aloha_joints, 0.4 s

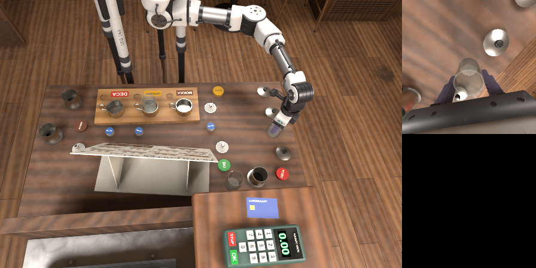R joints -60 92 89 74 -92 -91 -37, 810 238 67, 1 0 -100, -39 92 0, 58. Torso joints 635. Base. Camera 1060 -339 973, -36 28 -89, 49 87 7
[-1.046, 1.611, 1.558, 1.297, -1.603, -1.588, -0.650, 0.53, 0.635, 0.000, 0.000, 0.000]

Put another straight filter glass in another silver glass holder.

[-1.102, 1.643, 1.514, 1.462, -1.633, -1.628, -0.758, 0.48, 0.636, 0.000, 0.000, 0.000]
